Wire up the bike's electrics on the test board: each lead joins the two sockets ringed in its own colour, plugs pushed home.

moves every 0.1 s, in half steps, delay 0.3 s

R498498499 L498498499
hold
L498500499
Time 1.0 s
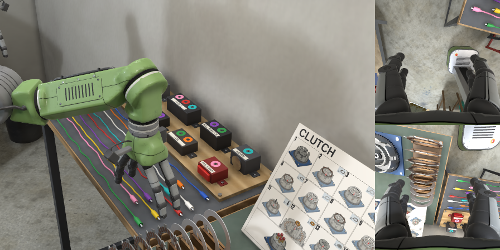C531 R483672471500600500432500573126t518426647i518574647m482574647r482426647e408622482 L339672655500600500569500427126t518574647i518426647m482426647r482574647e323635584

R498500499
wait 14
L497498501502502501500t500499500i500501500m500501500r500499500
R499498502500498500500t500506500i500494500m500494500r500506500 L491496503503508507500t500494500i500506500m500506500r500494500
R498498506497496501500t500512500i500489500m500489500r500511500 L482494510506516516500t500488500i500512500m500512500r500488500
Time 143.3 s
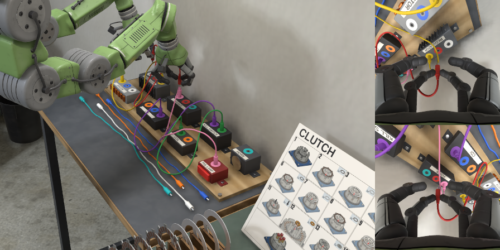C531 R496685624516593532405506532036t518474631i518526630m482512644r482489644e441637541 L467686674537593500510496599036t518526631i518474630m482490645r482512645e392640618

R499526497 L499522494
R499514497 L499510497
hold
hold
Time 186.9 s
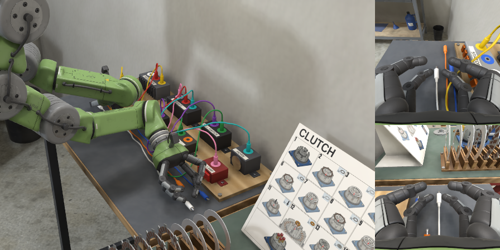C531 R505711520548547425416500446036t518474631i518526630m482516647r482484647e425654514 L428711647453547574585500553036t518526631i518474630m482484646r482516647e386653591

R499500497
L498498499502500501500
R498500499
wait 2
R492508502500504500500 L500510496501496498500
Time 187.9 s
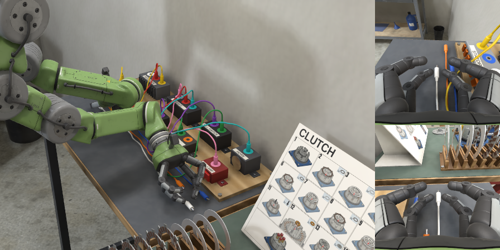C531 R505713520546547424415500448036t518474631i518526630m482516647r482484647e426654515 L428712647451546574583500555036t518526631i518474630m482484646r482516647e387653591

R479500489492508497500 L481502485507492504500
R486504489495508497500 L485504493505492503500
R500508493 L493506503
R507506497498502499500 L498508506501498503500
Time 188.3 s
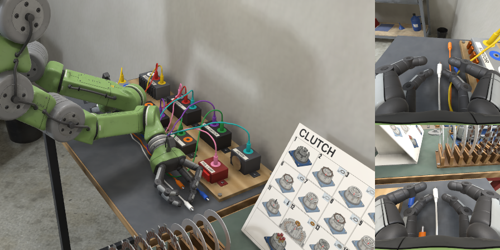C531 R502715520543543421412499452036t518474631i518526630m482516647r482484647e427655517 L427715644447543573580500559036t518526631i518474630m482484646r482516647e391653591

R504504500 L502506504
hold
Rr500499500
Rr500498500 L497502501
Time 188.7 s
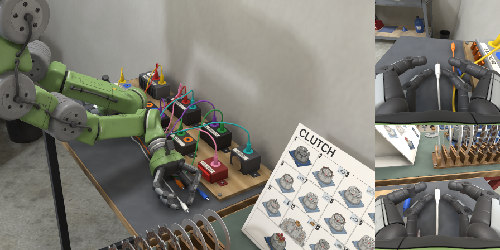C531 R502716518541541419411500455036t518474631i518526630m482516647r482484647e429655519 L426716645444541572579500562036t518526631i518474630m482484646r482516647e394653591

Rm500501500r500498500 Lr500501500
Rr500498500 Lm500499501
Lr500502501
Rm500502500
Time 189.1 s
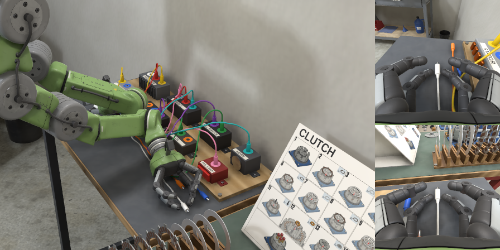C531 R502716518541541419411500455036t518474631i518526630m482516647r482484646e429655519 L426716645444541572579500562036t518526631i518474630m482484646r482516646e394653591

Rm500502501r500498501 Lm500504500r500497501
Lm500518492r500482492
hold
hold
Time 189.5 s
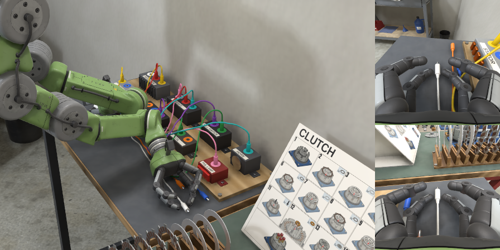C531 R502716518541541419411500455036t518474631i518526630m482516646r482484646e429655519 L426716645443541572579500562036t518526631i518474630m482484647r482516647e394653591

R498502499 Lr499487494
Lr499487495
Lr499487495
Rm500499499r500501500 Lr499487495
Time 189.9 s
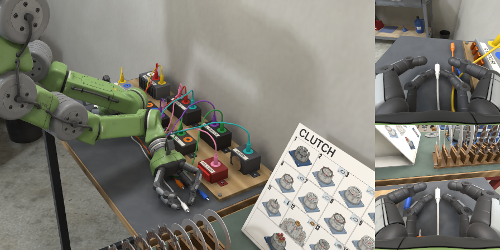C531 R502716519541541419411500455036t518474631i518526630m482517647r482483647e429655519 L426716645444541572579500562036t518526631i518474630m482489645r482512645e394653592

Rr500502500 Lr499487495
Rm500498499r500503500 Lr499488495
hold
Rm500500501
Rr500503499
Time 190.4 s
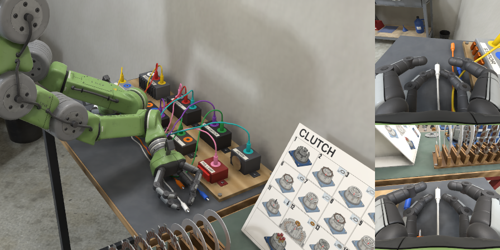C531 R502716519542541419411500455036t518474631i518526630m482516646r482483647e429655519 L426716645444541572579500562036t518526631i518474630m482489645r482512645e394653592

Rm500494500r500502499
Rm500482492r500510498
Rr500518492
Rm500486493r500518492
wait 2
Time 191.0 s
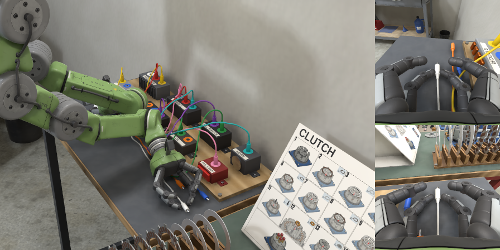C531 R502716519541541419411500455036t518474631i518526630m482511646r482486646e429655519 L426716645444541572579500562036t518526631i518474630m482489645r482512645e394653592

hold
hold
hold
hold
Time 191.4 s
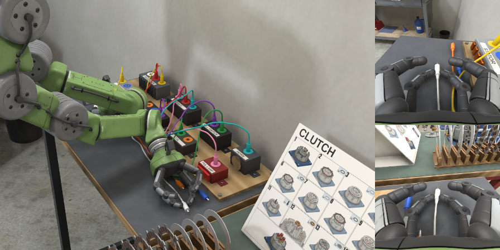C531 R502716519542541419411500455036t518474631i518526630m482509644r482487646e429655519 L426716645444541572579500562036t518526631i518474630m482489645r482512645e394653592

R497490501502500501500 L499490497498500499500
R498478503505500503500 L502478497496500495500
R502460511513500506500 L508462498489500491500
R505450518518500509500 L514450497484500488500
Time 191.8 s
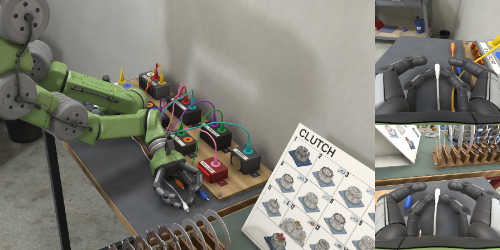C531 R502716519541541419411500455036t518474631i518526630m482509644r482487646e429655519 L426716645444541572579500562036t518526631i518474630m482489645r482512645e394653592

R509452520520500510500 L517452496482500487500
R510464518518500509500 L515464498484500488500
R507480511 L510482499491500492500
hold
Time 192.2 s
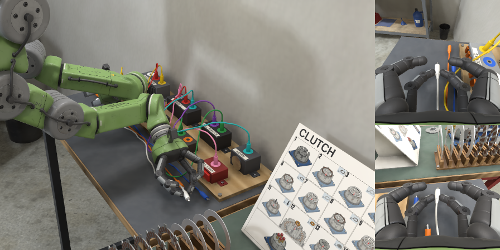C531 R503708522539552424411500454036t518474631i518526630m482510644r482487646e427653517 L429708644447551568579500562036t518526631i518474630m482489645r482512645e390651591

hold
R498500499500500500500
L498498499
hold
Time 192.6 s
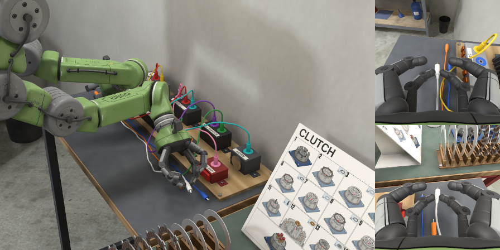C531 R504704524537557427411500454036t518474631i518526630m482510644r482487646e428651516 L431705644450558564579500562036t518526631i518474630m482489645r482512645e388649592

hold
L498498499
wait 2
R492494509503502499500 L499492502498498496500
R486490522507502500500 L498482506495496492500
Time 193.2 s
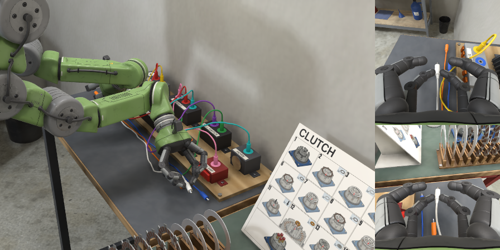C531 R504705524537557427411500454036t518474631i518526630m482510644r482487646e428651516 L431704644450558565579499562036t518526631i518474630m482489645r482512645e388649592

R479482544512506500500 L499468513492492486500
R470472562519510500500 L500456519490488479500
R462466582526512500500 L503448525487484473500
R455466597533514500500 L502444530484484469500e489484514
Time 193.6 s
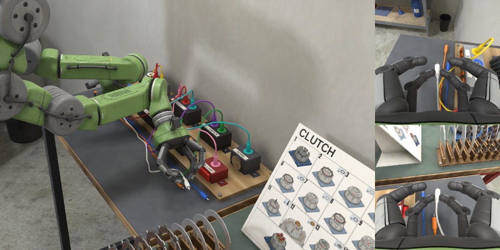C531 R502703527536560429410501456036t518474631i518526630m482510644r482487646e428650517 L431702645451561562577498563036t518526631i518474630m482489645r482512645e387649592

R450466605538516500500 L503444533483484468500e492488516
R446468611539516501500e507468533 L504446535484482469500e497482519
R447470613539518501500e504490519 L506448539484482469500e502476523
R447474613539518501500 L509454539483484468500
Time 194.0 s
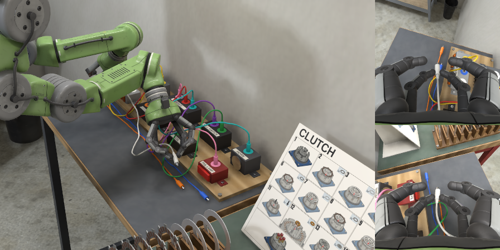C531 R494697547531574440407511465036t518474631i518526630m482510644r482488646e429645522 L432691650460577549568489572036t518526631i518474630m482489645r482512645e384645594

R447474613539518501500 L512458541483484468500
R447474613539518501500 L516464541484482469500
R446478615539516501500 L522478540485482467500
R444482614539516501500 L530490538484484466500
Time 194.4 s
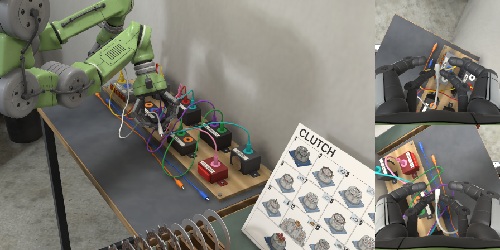C531 R482691572525588460404518481036t518474631i518526630m482510644r482488646e429640529 L434681659475591534555484582036t518526631i518474630m482489645r482512645e384640599

R444484614540516500500 L539502536484484466500
R446486615540518500500e491486532 L546508536485484467500
R446486615539518501500 L547512534485484467500
R447488613539516501500 L547514534484482466500
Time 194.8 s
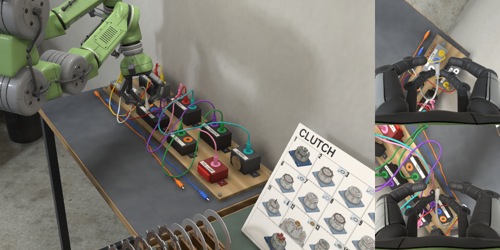C531 R470687598521596483402521499036t518474631i518526630m482510644r482488646e429635536 L441677668495598520539484591036t518526631i518474630m482489645r482512645e386636606

R454494610540514500500 L547514534484482466500
R461498610539514499500 L546514532485484467500
R472506608536514499500 L543518530486486470500
R482516600533514500500 L538522526487486473500
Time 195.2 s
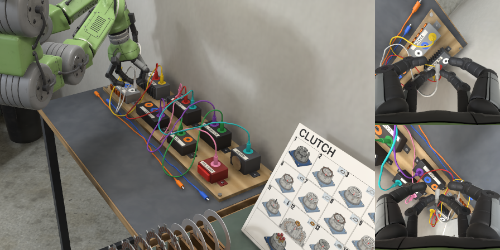C531 R459685624520598508403519517036t518474631i518526630m482510644r482488646e427633543 L452681676518598508523488597036t518526631i518474630m482489645r482512645e389636615

R488530582529510499500 L529532518491490477500
R490540560523506501500 L518540509495494485500
R496548533514504500500 L509544501
R499548513508502498500 L503542495501498498500
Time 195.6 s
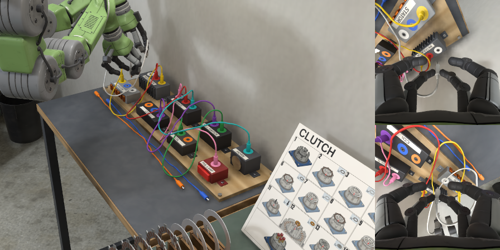C531 R453687647523593529406513531036t518474631i518526630m482510644r482488646e425634552 L461685683538593500510495599036t518526631i518474630m482489645r482512645e390636622

R499540502 L499532494
R499528497 L498520496
R499512497 L499510497
R499504497502500501500
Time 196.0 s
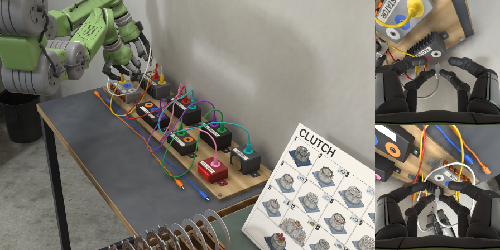C531 R452698655524590536407511535036t518474631i518526630m482510644r482488646e424636556 L464694684542591500508497600036t518526631i518474630m482489645r482512645e390640623

hold
hold
hold
hold
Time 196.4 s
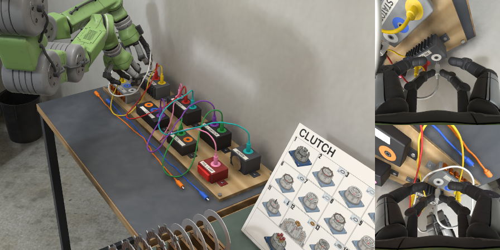C531 R452701655524590537407510535036t518474631i518526630m482510644r482488646e424638555 L463697684542591500508496600036t518526631i518474630m482489645r482512645e390641622

L499496494
R500496496
hold
hold
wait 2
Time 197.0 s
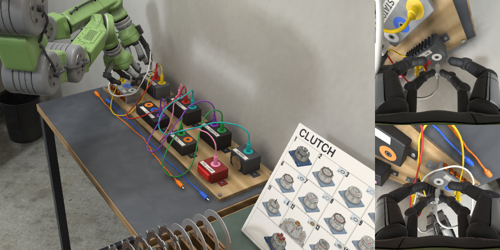C531 R452700655524590537407510535036t518474631i518526630m482510644r482488646e424638555 L463696683542591500508496600036t518526631i518474630m482489645r482512645e389641622

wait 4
R499506497502500501500 L502506497
R499514497503500502500 L502512497
R500516496504500500500 L500512496500502500500
R499512497 L499512497
R499508497 L499510497
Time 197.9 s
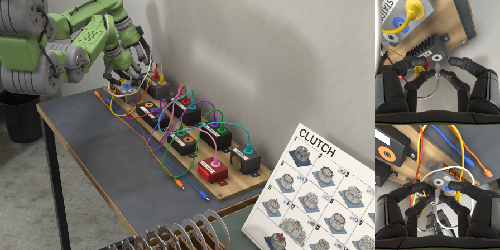C531 R452701655523590537407510535036t518474631i518526630m482510644r482488646e424638555 L464698683542591500508496600036t518526631i518474630m482489645r482512645e390641622

R499506497 L499508497
R499508497 L498508496
R499508497 L498508496
R500508496 L498506496
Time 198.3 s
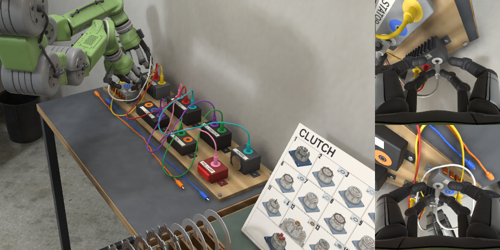C531 R452704654523589539407509535036t518474631i518526630m482510644r482488646e424640554 L464700683542591500508497600036t518526631i518474630m482489645r482512645e390642622

R500510496 L499508497
hold
R500508496499500502500
L499506497
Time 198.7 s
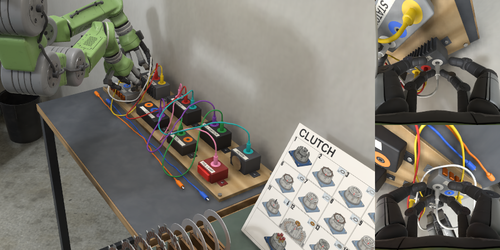C531 R452705655523589539407509535036t518474631i518526630m482510644r482488645e425640554 L464701683542591500508496600036t518526631i518474630m482490644r482512645e390642622

L499506497499500502500
hold
hold
R499510494 L499508494
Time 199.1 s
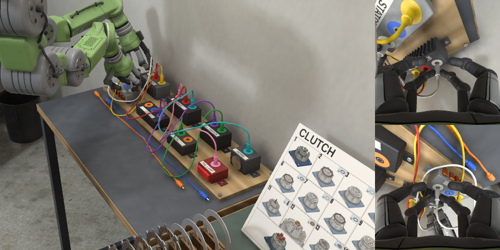C531 R452705655523589540407509535036t518474631i518526630m482510644r482488645e425640554 L464702683543590500508496600036t518526631i518474630m482490644r482512645e390642623

R499514494 L499510494
R499516494 L499512494
R499516494 L498514496
R500516493
R502516494
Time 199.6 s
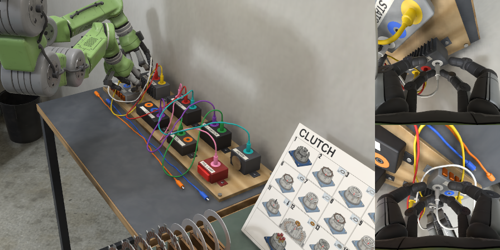C531 R452706655523589540407508535036t518474631i518526630m482510644r482488645e425640554 L464702683543590500508496600036t518526631i518474630m482490644r482512645e390642623

hold
hold
hold
Rm500510500r500492500
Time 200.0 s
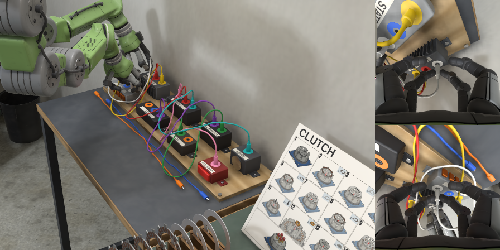C531 R452706655523589540407508535036t518474631i518526630m482510644r482488645e425640554 L464702683543590500508496600036t518526631i518474630m482490644r482512645e390643623

Rm500508498r500491499
Rm500508498r500491498
Rm500505501r500495501
Rm500501503r500501502
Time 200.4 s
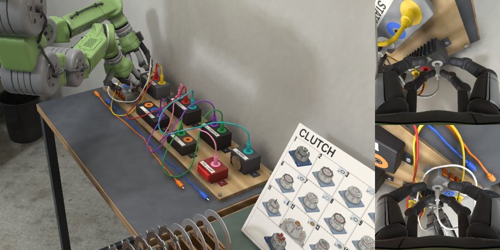C531 R452706655523589540407508535036t518474631i518526630m482511644r482488645e425640554 L464702683543590500508496600036t518526631i518474630m482490644r482512645e390643623

Rm500498503r500503503
Rm500497502
hold
Rm500499501
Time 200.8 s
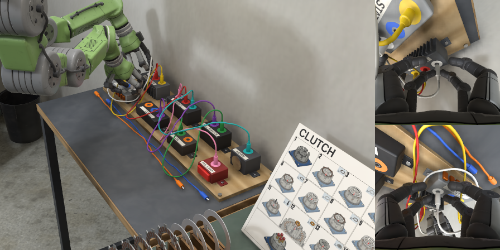C531 R452708654523589539407509535036t518474631i518526630m482519644r482480645e425641554 L464702684543590500508496600036t518526631i518474630m482490643r482512645e390643622

Rr500501500
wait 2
Lm500491499r500508500
Lm500492498r500509499
Lm500492498r500509498
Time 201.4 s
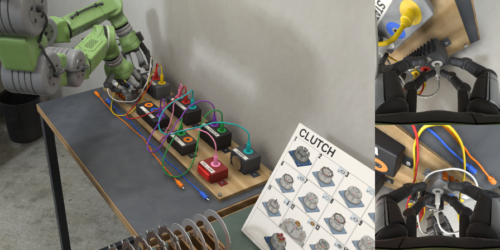C531 R452708654523589539407509535036t518474631i518526630m482516646r482484646e425641554 L464702683543590500508496600036t518526631i518474630m482490643r482513645e390643622

Lm500493501r500505500
Lm500498503r500499502
Lm500502503r500496503
Lm500504503r500495502
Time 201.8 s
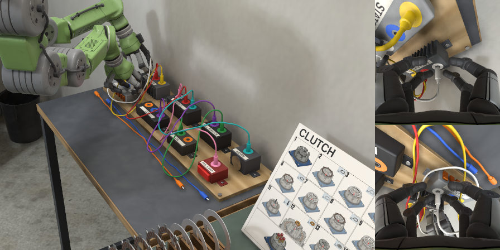C531 R453708654523589539407509535036t518474631i518526630m482516646r482484646e425641554 L464704683542591499508497600036t518526631i518474630m482483641r482520643e390643622

Lm500502502
Lm500501502
hold
hold
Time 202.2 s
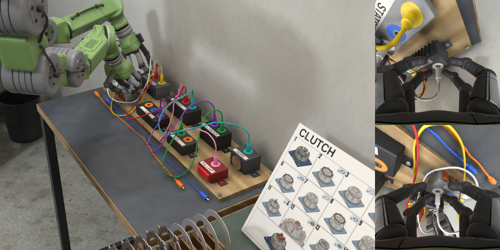C531 R452708654523589539407509535036t518474631i518526630m482516646r482484646e425641554 L464704683542591499508497600036t518526631i518474630m482483645r482518646e390643622

hold
R498486499500500504500 L499488497497500501500
R500476500498500511500 L501478498496498502500
R502472501500500512500 L502472501496498502500
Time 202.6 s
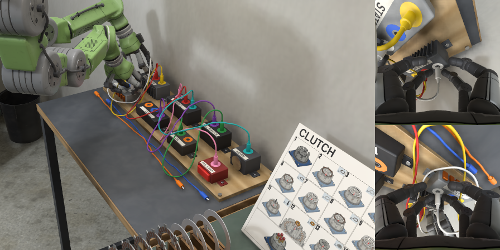C531 R452708654523589539407509535036t518474631i518526630m482516646r482484646e425641554 L464704683542591499508497600036t518526631i518474630m482484647r482516646e390643622

R501474503500500512500 L503474499
R501482503 L501484498
R501494498501500503500
hold
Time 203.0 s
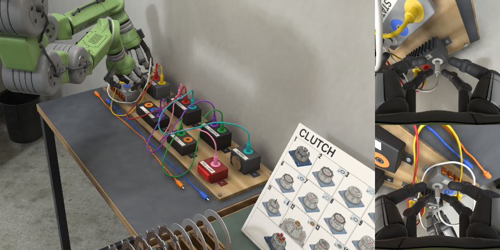C531 R452704655516591538406502535036t518474631i518526630m482516646r482484646e426639555 L464700684541591497508499600036t518526631i518474630m482484647r482516646e391641624

hold
Lm500508500r500492500
R499498497 Lm500518492r500483493
Lr500482492
Lm500514493r500486492
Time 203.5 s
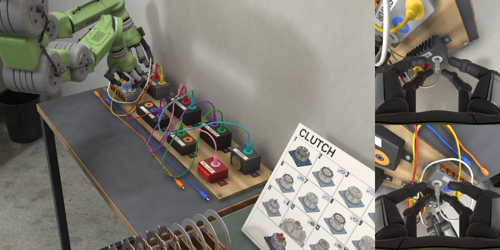C531 R453702655514591538406500535036t518474631i518526630m482516646r482484646e427638556 L464699684541591497508500600036t518526631i518474630m482484647r482516646e391640624

L499496497500500500500m500517491r500483491
Lr500483491
hold
hold
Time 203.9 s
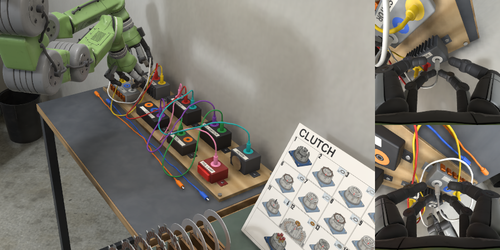C531 R453702655514591538406500535036t518474631i518526630m482516646r482484646e427638556 L464699683540591497508500600036t518526631i518474630m482491644r482509644e391640624

hold
hold
hold
Rm500492500r500510499
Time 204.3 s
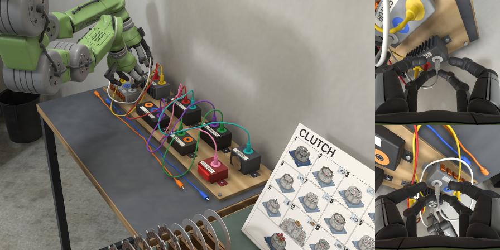C531 R453702655514591538406500535036t518474631i518526630m482516646r482484646e427638556 L464699683540591497508500600036t518526631i518474630m482491644r482509644e391640624

Rm500483493r500517493
Rm500482492r500517493
Rm500485492r500514492
Rm500483491r500517491
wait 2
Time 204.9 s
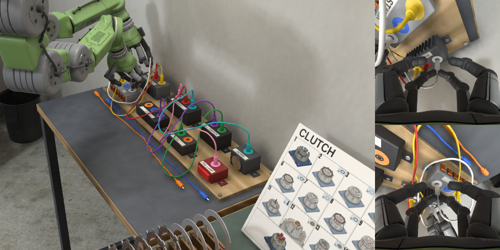C531 R453703655514591538406500535036t518474631i518526630m482509645r482492644e427638556 L464699683540591497508500600036t518526631i518474630m482491644r482509644e391640624

hold
hold
R500506493 L498506496
R502516489 L498514496
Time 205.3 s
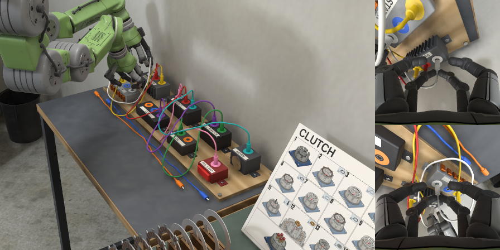C531 R453703655514591538406500535036t518474631i518526630m482509645r482492644e427638556 L464699683540591497508500600036t518526631i518474630m482491644r482509644e391640624

R502522489 L496520495
R501526491497500501500 L496524495
R500530493 L496528495
R500534493 L498532496
R500538493 L496536495
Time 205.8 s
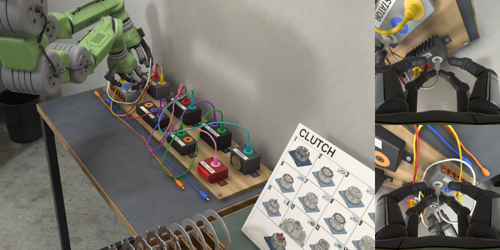C531 R453703655515591540406500535036t518474631i518526630m482509644r482492643e427638555 L464699683542591498508499600036t518526631i518474630m482491644r482509644e391641624

R499540490 L496534495
R500534493 L497534493
R500532493
hold
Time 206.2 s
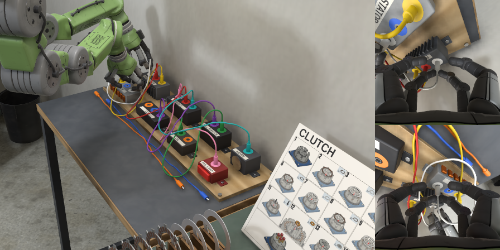C531 R453705655515590540406500535036t518474631i518526630m482509643r482492643e427639555 L464701683543590498508499600036t518526631i518474630m482491643r482509643e391641624

L497532493
hold
hold
R500524493 L499524494
